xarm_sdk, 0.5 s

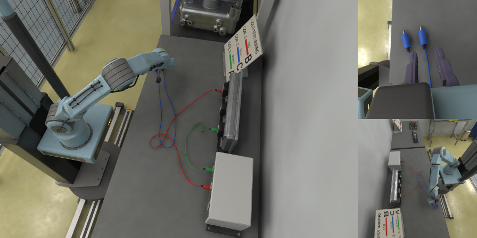R 407 456 66, -18 52 -83, 95 31 0, 28. Base. Camera 684 -445 1061, -10 50 -86, 98 19 0
arm.set_servo_cartesian([406.5, 456.3, 65.8, -179.7, -33.6, 108.0])
arm.set_gripper_position(330)
base.move(0.0, 0.0, 0.0)

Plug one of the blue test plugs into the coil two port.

arm.set_servo_cartesian([404.7, 461.5, 56.5, -180.0, -34.0, 108.0])
base.move(0.0, -0.2, 0.0)
